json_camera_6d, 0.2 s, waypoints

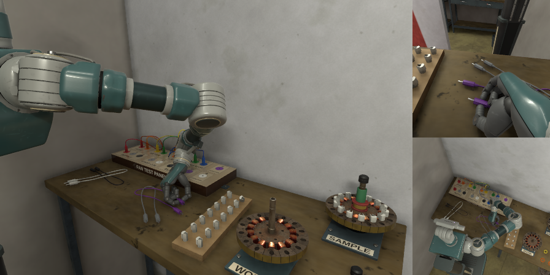R -83 220 843, 32 93 -16, -81 19 -56, 1, tips 18 34 106, 19 58 107, 7 43 72, -10 40 64, -21 39 57. Base. Camera 439, -3 -96 -28
{"arm": {"position": [-0.083, 0.220, 0.843], "rotation": [0.492, -0.308, -0.814, -0.808, 0.188, -0.559], "gripper": 0.001, "thumb": [0.018, 0.034, 0.106], "index": [0.019, 0.058, 0.107], "middle": [0.007, 0.043, 0.072], "ring": [-0.010, 0.040, 0.064], "little": [-0.021, 0.039, 0.057]}, "base": [0.000, 0.000, 0.000]}

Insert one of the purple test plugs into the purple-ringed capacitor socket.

{"arm": {"position": [-0.083, 0.214, 0.841], "rotation": [0.493, -0.308, -0.814, -0.807, 0.187, -0.560], "gripper": 0.000, "thumb": [0.018, 0.037, 0.104], "index": [0.019, 0.055, 0.106], "middle": [0.007, 0.043, 0.069], "ring": [-0.010, 0.040, 0.061], "little": [-0.020, 0.039, 0.056]}, "base": [0.000, 0.000, 0.000]}
